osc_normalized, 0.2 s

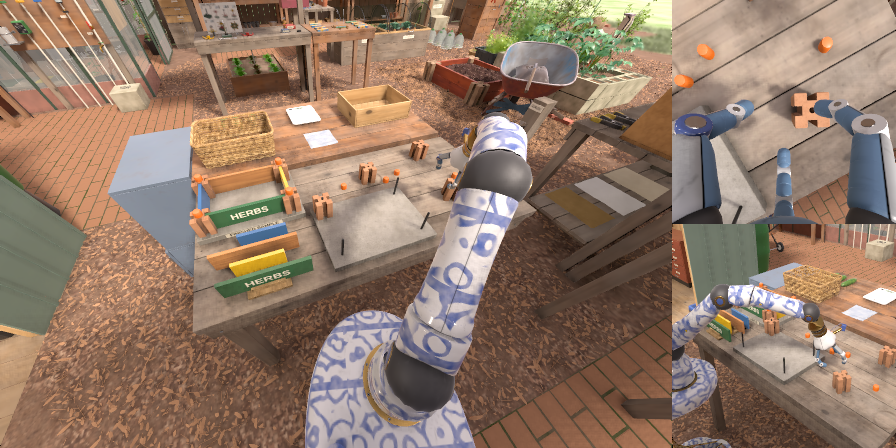R 653 -320 130, 42 -10 -90, -63 -75 -21, 77, tips 0 -47 146, 40 23 147, -41 23 147. Base. Camera 16 147 642, 64 -5 -77, -7 -100 0

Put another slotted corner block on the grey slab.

[0.000, 0.000, 0.000, 0.000, 0.000, 0.000, -0.09, 0.000, 0.000, 0.000, 0.000, 0.000, 0.000, 0.000, 0.000, 0.000, 0.042, -0.294, 0.092]
